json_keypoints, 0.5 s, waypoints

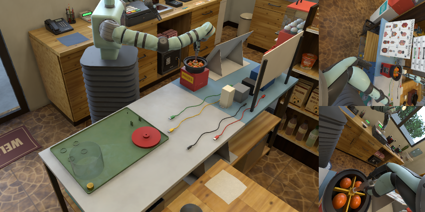R 563 -76 268, 0 0 -100, -25 97 0, 15, tips 13 25 105, 20 52 105, 6 52 106. L 300 302 373, 36 -93 -8, -39 -23 89, 81, tips 13 10 103, 18 -89 104, 3 -90 105. Base. Camera 343 -1691 1063, -1 79 -62, 100 2 1
{"right": {"points": [563.6, -76.7, 388.4, 567.8, -93.3, 268.3, 558.9, -59.6, 268.4], "thumb": [12.6, 24.9, 104.9], "index": [20.5, 52.4, 105.5], "middle": [5.7, 52.4, 105.6]}, "left": {"points": [256.8, 413.1, 383.2, 280.5, 290.1, 418.4, 319.3, 313.0, 328.4], "thumb": [12.7, 10.3, 103.3], "index": [17.8, -89.0, 104.3], "middle": [3.4, -89.5, 105.3]}, "base": [0.0, 0.0, 0.000]}

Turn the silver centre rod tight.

{"right": {"points": [563.1, -76.0, 388.6, 559.8, -86.2, 268.7, 566.8, -67.2, 268.6], "thumb": [14.2, 40.7, 100.0], "index": [18.8, 46.4, 103.3], "middle": [4.7, 45.6, 102.7]}, "left": {"points": [257.7, 413.1, 384.2, 279.9, 289.6, 418.4, 319.2, 312.8, 328.8], "middle": [3.4, -89.4, 105.3]}, "base": [0.1, 0.1, 0.001]}
